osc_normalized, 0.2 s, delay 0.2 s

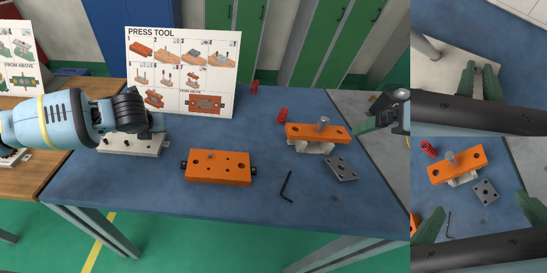R 490 -327 202, 54 -8 -84, -13 -99 0, 110. L 612 235 38, 58 11 -81, 18 -98 0, 14. Base. Head 7 46. Camera 196 10 457, 69 8 -72, 12 -99 0

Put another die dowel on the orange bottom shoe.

[0.000, 0.000, 0.000, 0.000, 0.000, 0.000, -1.00, -0.001, -0.001, 0.057, 0.000, 0.000, 0.000, 1.00, 0.000, 0.000, 0.000, 0.000, 0.000]
